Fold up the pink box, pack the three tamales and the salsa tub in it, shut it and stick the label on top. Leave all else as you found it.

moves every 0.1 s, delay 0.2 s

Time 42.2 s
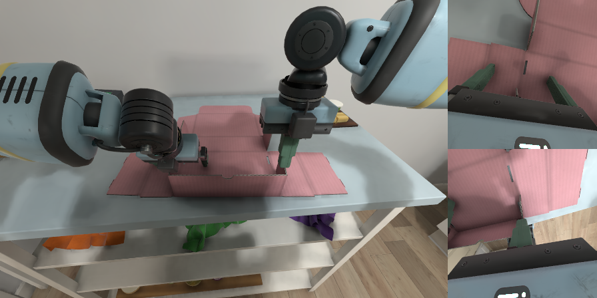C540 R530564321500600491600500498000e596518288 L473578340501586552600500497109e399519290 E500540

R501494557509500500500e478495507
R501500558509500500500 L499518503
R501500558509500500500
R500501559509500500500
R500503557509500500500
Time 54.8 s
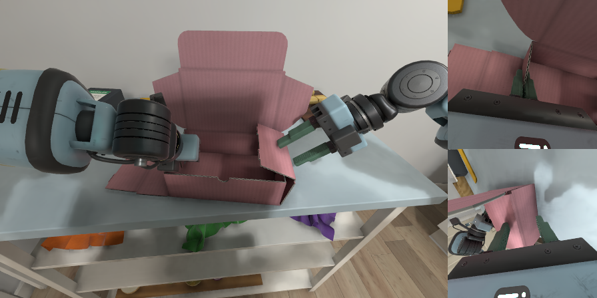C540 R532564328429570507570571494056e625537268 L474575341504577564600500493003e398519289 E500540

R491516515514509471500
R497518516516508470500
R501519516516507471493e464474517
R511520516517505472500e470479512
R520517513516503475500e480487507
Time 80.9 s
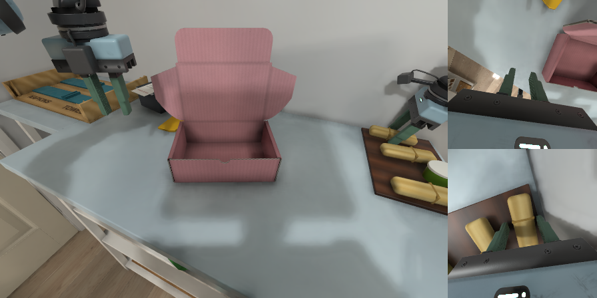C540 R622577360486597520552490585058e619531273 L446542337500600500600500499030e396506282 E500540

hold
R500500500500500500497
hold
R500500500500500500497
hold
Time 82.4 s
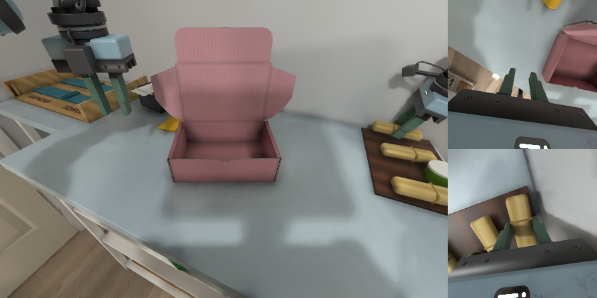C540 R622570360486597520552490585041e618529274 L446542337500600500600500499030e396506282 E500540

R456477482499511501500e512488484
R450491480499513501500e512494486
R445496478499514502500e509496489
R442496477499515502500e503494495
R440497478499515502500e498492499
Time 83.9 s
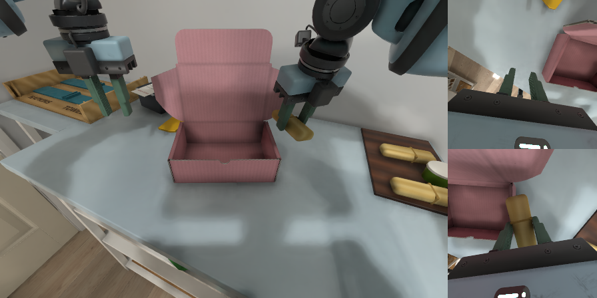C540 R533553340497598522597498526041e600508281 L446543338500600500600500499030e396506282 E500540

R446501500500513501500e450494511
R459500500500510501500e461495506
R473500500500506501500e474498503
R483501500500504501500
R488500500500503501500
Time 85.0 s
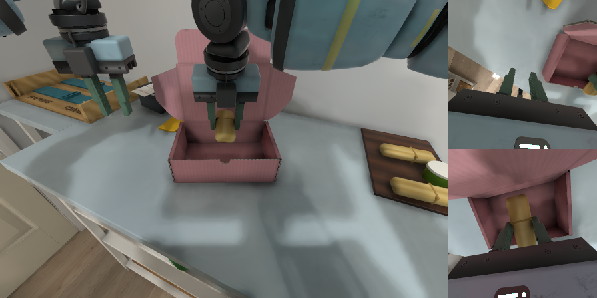C540 R501554340500598521600500499041e567505290 L446543338500600500600500499030e396506282 E500540

R501546507e502520508
R500541503e503515505
R500531500
R500521500500500500508
R500511500
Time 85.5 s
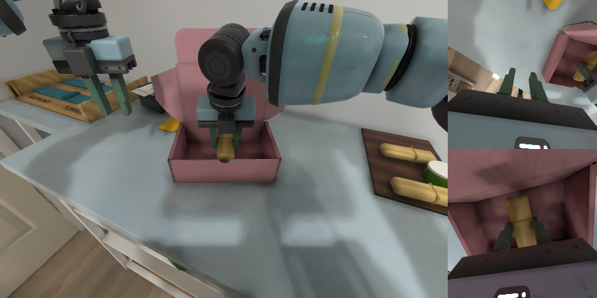C540 R501572343500598521600500500041e568513293 L446543338500600500600500499030e396506282 E500540

hold
hold
R500500500
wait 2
R500472499
R503445497500501500520e502474490
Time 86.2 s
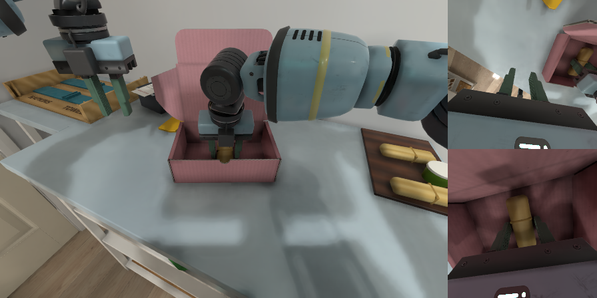C540 R501578343500598521600500500049e568516294 L446543338500600500600500499030e396506282 E500540

R515441494500504501500e511471488
R531455492499507501500e526478487
R549477491499513503500e543487486
R561495490498518504500e555496484
R566503490498519504500e557503482
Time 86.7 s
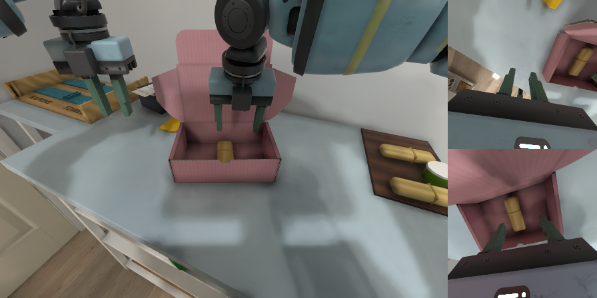C540 R510555340500598521600502492069e574506290 L446543338500600500600500499030e396506282 E500540

R566503489498519504500e556506478
R566504489498519504500e554512476
R566504490498520504500e551518475
R566504490498520504500
R566504489498519503500
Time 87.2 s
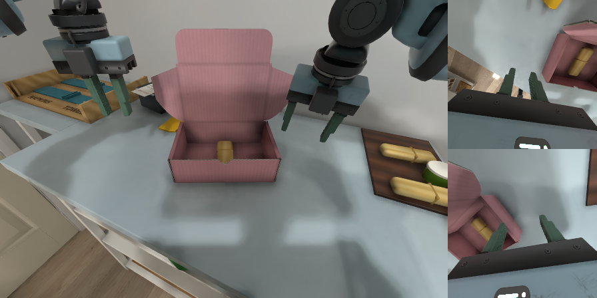C540 R546556334499598518590509456069e604507278 L446543338500600500600500499030e396506282 E500540

R566503489498519503500
R566503489498519504500
R566503489498519504500e530515465
R565504490498519504500e526518467
R562504490498519503500e521519471
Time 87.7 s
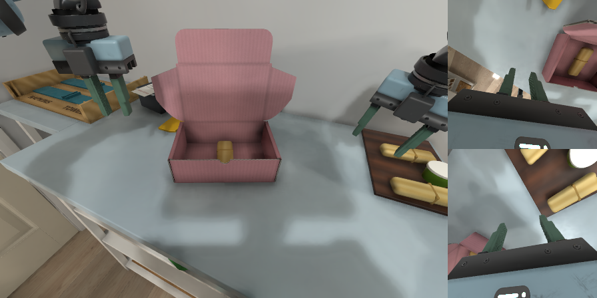C540 R582557327497599515567513427069e627518260 L446543338500600500600500499030e396506282 E500540

R557504491498517503500
R542502493499512502500
R527501495499508501500
R516501498500505500500
R512501499500503500500
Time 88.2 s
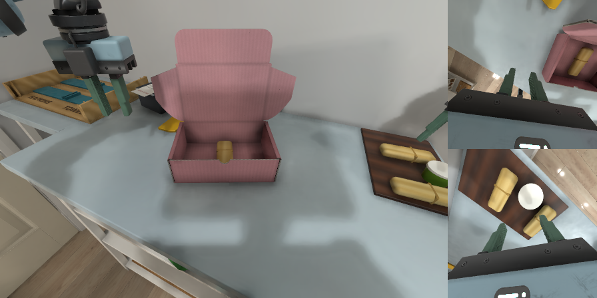C540 R610559322496599514542514410069e637526245 L446543338500600500600500499030e396506282 E500540

R511500498500503501500
R510500498499503501500
R510501498499503501500
R510501499500503500500
R507500499
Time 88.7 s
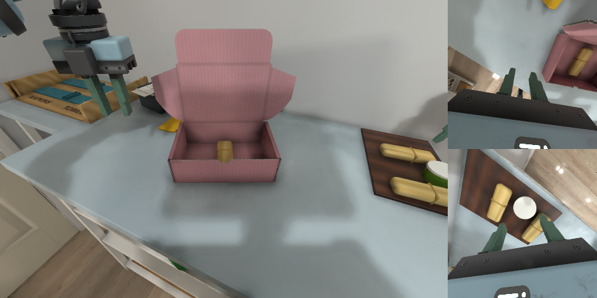C540 R617559321495599513536514408069e638528242 L446543338500600500600500499030e396506282 E500540

R502500499500501500500
R500500500
hold
R500502501500499500500
R502512501500493500500
R504522502500486500500
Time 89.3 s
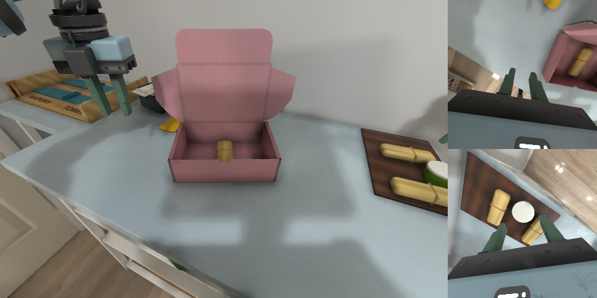C540 R619560320495599513533514407069e639528241 L446543338500600500600500499030e396506282 E500540

R503529503500486500500
R502531504500489500500
R500529503
R499523503500498500497e500501499
R499513502500500500496e500498499
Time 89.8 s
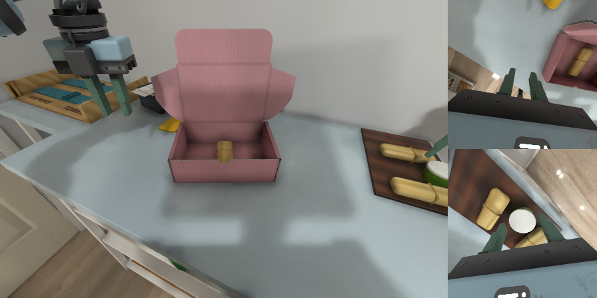C540 R620571321493599512551514415069e639532241 L446543338500600500600500499030e396506282 E500540

R499503501501500500497
hold
R500500500500500500497
R500500500
R500500500500500500497
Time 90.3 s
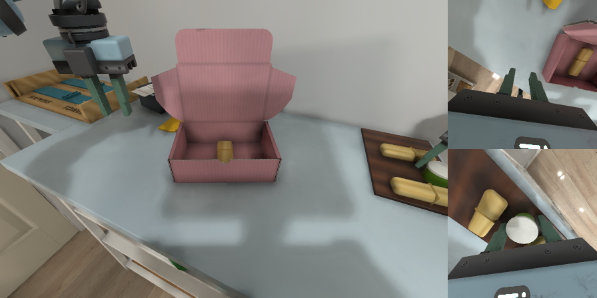C540 R620578322493599512552514416063e640532240 L446543338500600500600500499030e396506282 E500540

hold
R500500499500500500497
hold
R500495500
R500473500
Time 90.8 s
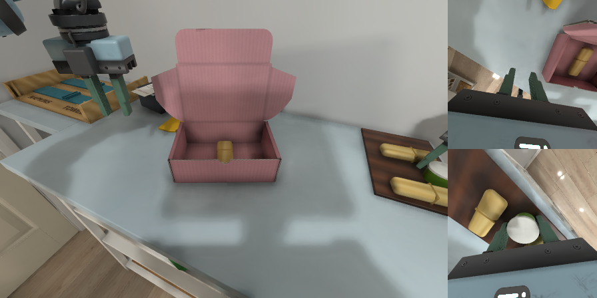C540 R620578322493599512552514416057e640532240 L446543338500600500600500499030e396506282 E500540

R497450500
R482448502500503500500
R464462505500505500500
R450480508499507500500
R441492509499509500500e484484526
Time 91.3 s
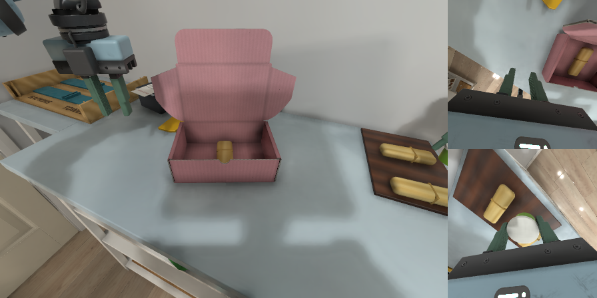C540 R617561323493599513550515415057e638528243 L446543338500600500600500499030e396506282 E500540

R437498510500510500500e482484526
R437499510501510500500e479485528
R437499509500509501500e475484530
R438499509500509501500
R438499509500510500500
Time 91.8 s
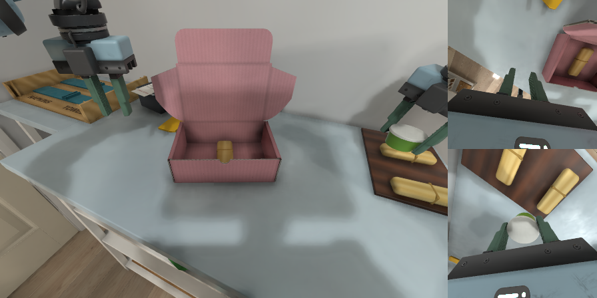C540 R586556328496599513536514408057e629519258 L446543338500600500600500499030e396506282 E500540

R437499509500510500500
R437498510500510501500e459486530
R438498510500510501500e455486528
R439498509500509500500e453488525
R442499508500508501500e453491522
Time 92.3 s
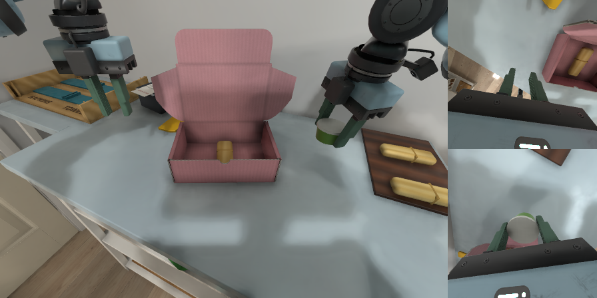C540 R552555334498599513518514403057e610512275 L446543338500600500600500499030e396506282 E500540

R453499507501507501500
R465499505501506500500
R478499503500504500500
R486500502
R490500502500501501500
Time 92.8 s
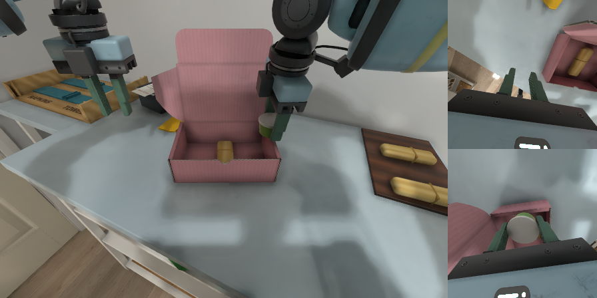C540 R524554338500599514504514401057e587507286 L446543338500600500600500499030e396506282 E500540

R490500502
R489499502501502500500
R490499501
R494500500500501500500
R498500500
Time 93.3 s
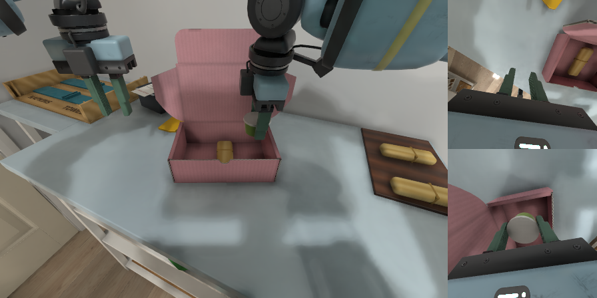C540 R517554339500599514500514401057e581507288 L446543338500600500600500499030e396506282 E500540

hold
hold
R500520504
R500539508e501517507
R500546507e501518507
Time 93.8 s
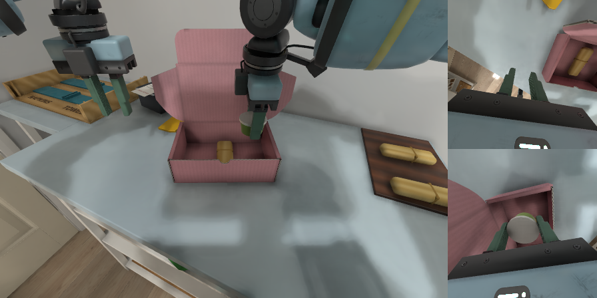C540 R516554340500599514499514401057e579507289 L446543338500600500600500499030e396506282 E500540

R499541503e502515505
R500532500
R500522499500500500509
R500511500
hold
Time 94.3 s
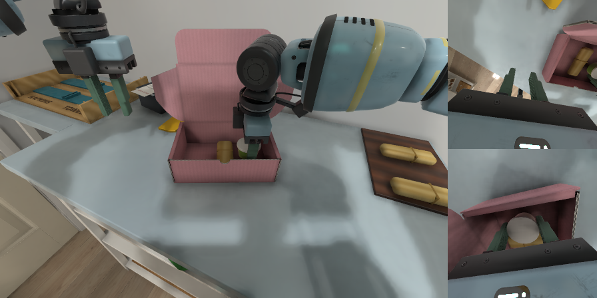C540 R516575342500599514499514401057e580516292 L446543338500600500600500499030e396506282 E500540

hold
hold
hold
R500473500
R502446499500500500497
R512440498500501500500e504473489
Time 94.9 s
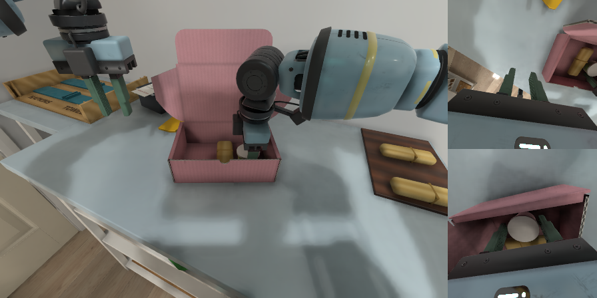C540 R516578342500599514499514401066e580517292 L446543338500600500600500499030e396506282 E500540

R526452498499503499500e512477487
R545471500498505498497e524487487
R560489500497506497500e535497487
R566497500496507496497e537502486
R566498500496508496500e535504485
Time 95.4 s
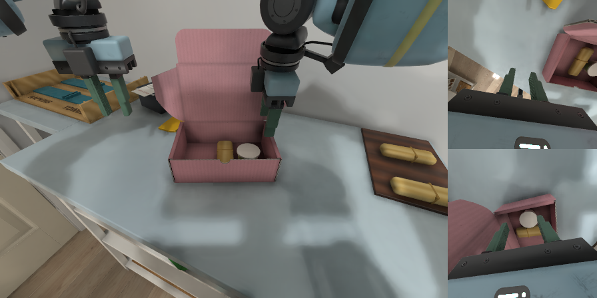C540 R527553341502599513495513401060e586506287 L446543338500600500600500499030e396506282 E500540

R565501500496508496497e533505484
R565503500497507496500e530506485
R566506501497507496500e527506485
R565508502497507496500
R564509503497507496500
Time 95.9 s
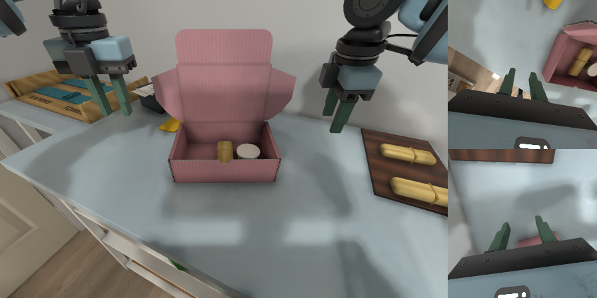C540 R563553340510599505483507402054e605509278 L446543338500600500600500499030e396506282 E500540

R563511503496507496500
R562512503496507496500e513508492
R558512503497507497500e510506494
R545509503498506497500
R532507502499504498500
